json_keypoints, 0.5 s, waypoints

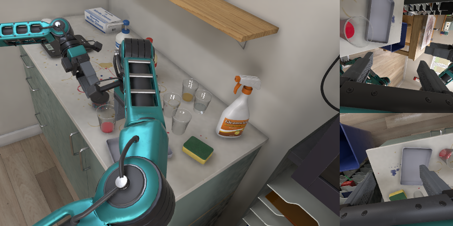R 474 -21 224, 0 0 -100, 0 100 0, 94. L 476 206 195, 6 -84 -54, -11 -54 83, 94. Camera 208 -405 689, 54 53 -65, 78 -61 16
{"right": {"points": [473.7, -21.2, 343.7, 473.8, -78.2, 223.7, 473.9, 35.8, 223.7]}, "left": {"points": [468.4, 306.8, 259.8, 469.9, 175.0, 242.7, 482.1, 236.8, 147.7]}}

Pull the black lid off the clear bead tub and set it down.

{"right": {"points": [473.8, -21.1, 343.8, 473.9, -78.0, 223.8, 473.9, 36.0, 223.9]}, "left": {"points": [483.3, 319.3, 257.4, 461.4, 221.9, 169.8, 506.0, 317.4, 126.5]}}
